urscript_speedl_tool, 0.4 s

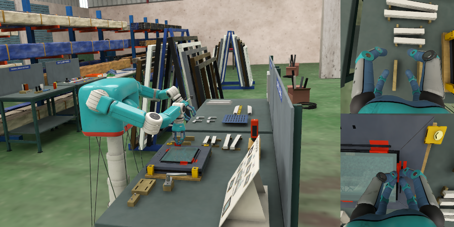R 18 618 1894, -4 100 -1, 85 4 52, 7, tips 0 -8 124, 14 0 123, 0 13 123, -9 0 123. L 117 536 2207, 57 81 -13, 42 -42 -80, 60, tips 0 37 123, 37 0 123, 0 -36 123, -37 0 123. Base. Camera 712, -1 22 97, 100 5 0

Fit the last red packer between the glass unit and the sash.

speedl(in_tool([0.000, -0.001, 0.025, 0.00, 0.00, 0.00]), a=5) # right
rq_move(255) # right
set_thumb([0.000, 0.000, 0.000]) # right
set_index([0.000, 0.000, 0.000]) # right
set_middle([0.000, 0.000, 0.000]) # right
set_ring([0.000, 0.000, 0.000]) # right
speedl(in_tool([0.000, 0.000, 0.000, 0.00, 0.00, 0.00]), a=5) # left
rq_move(134) # left
set_thumb([0.000, 0.000, 0.000]) # left
set_index([0.000, 0.000, 0.000]) # left
set_middle([0.000, 0.000, 0.000]) # left
set_ring([0.000, 0.000, 0.000]) # left
set_base([0.000, 0.000, 0.000])
